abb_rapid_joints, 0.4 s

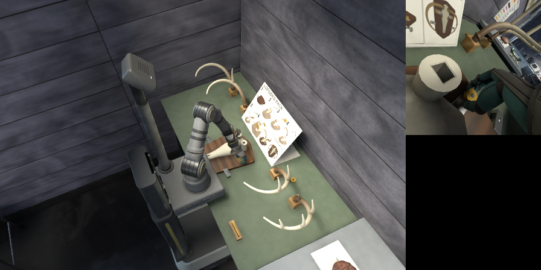R joints -46 37 -12 123 -39 44 147, 364 85 37, 0 0 -100, 21 -98 0, 21, tips 9 21 104, 21 53 105, 5 56 105. Torso joints 590. Base. Camera -72 -711 1460, 17 59 -79, 92 -39 -9
MoveAbsJ [-45.8,36.7,-11.8,122.5,-39.4,44.5,147.3], vmax, fine, tool0;
g_MoveTo 20.7;
Set_thumb [8.8,21.1,103.9];
Set_index [21.4,52.6,104.7];
Set_middle [4.8,56.2,105.4];
Set_torso [589.9];
Set_base [0.0,0.0,0.0];

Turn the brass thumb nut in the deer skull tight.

MoveAbsJ [-45.2,37.2,-11.6,121.6,-37.6,45.7,147.8], vmax, fine, tool0;
g_MoveTo 0.0;
Set_thumb [21.8,51.1,91.9];
Set_index [17.5,38.6,99.7];
Set_middle [4.9,40.7,98.4];
Set_base [0.1,0.1,0.0];
